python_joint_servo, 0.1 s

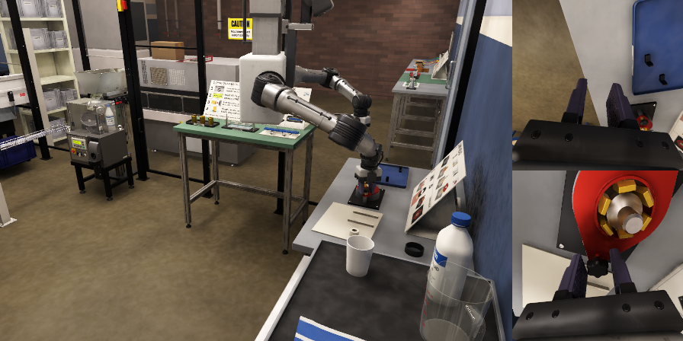R joints 76 36 -111 102 71 -64 -35, 464 -167 68, 0 0 -100, 95 30 0, 34. L joints 78 56 -96 117 76 -78 -63, 441 259 178, 0 -1 -100, 82 -58 1, 30. Torso joints 468. Camera 276 -1651 746, -17 91 -39, 98 19 1
right.servo_j([1.333, 0.636, -1.943, 1.787, 1.242, -1.123, -0.611])
right.gripper.move(0.034)
left.servo_j([1.354, 0.981, -1.678, 2.044, 1.328, -1.366, -1.091])
left.gripper.move(0.030)
torso.move(0.468)

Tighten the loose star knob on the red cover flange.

right.servo_j([1.380, 0.620, -2.009, 1.785, 1.270, -1.077, -1.130])
left.servo_j([1.355, 0.981, -1.678, 2.045, 1.329, -1.367, -1.090])
